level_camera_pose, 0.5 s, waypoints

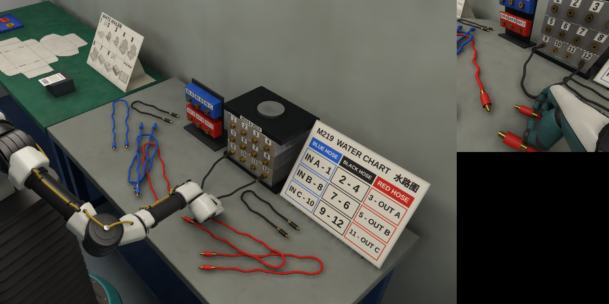R -86 1164 1063, -32 93 20, 53 0 85, 10, tips 18 29 107, 18 65 108, 6 44 74, -10 40 66, -22 39 59. Base. Camera 2010, 1 64 77, 100 -1 0
R478791516468593520553500585010t500500500i500500500m500500500r500500500l500500500 B500500500

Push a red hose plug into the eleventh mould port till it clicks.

R478791516468593520553500585002t500505500i501494500
